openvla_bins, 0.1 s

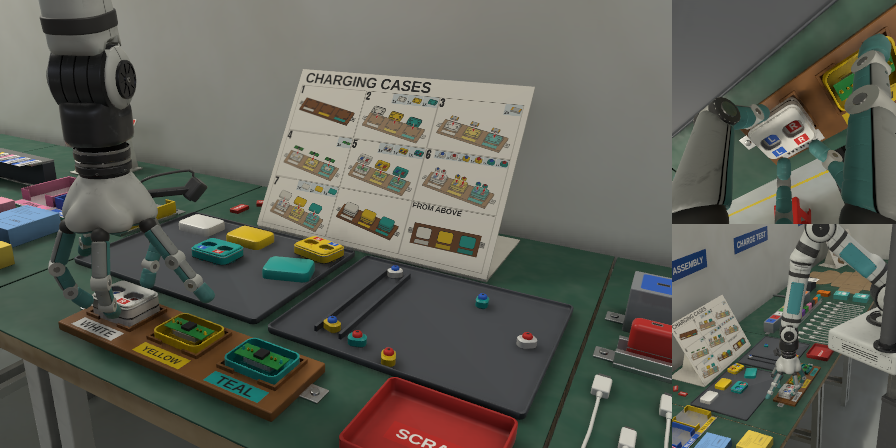R -261 80 706, -1 93 36, -52 30 -80, 63, tips 0 -39 147, 106 -35 135, 23 32 147, -23 32 147, -112 -37 129. Base. Camera 370, 2 -94 -35

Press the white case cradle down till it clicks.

129 125 128 127 127 129 86 128 130 128 128 128 128 126 126 128 130 126 128 128 128 128 128 128 128
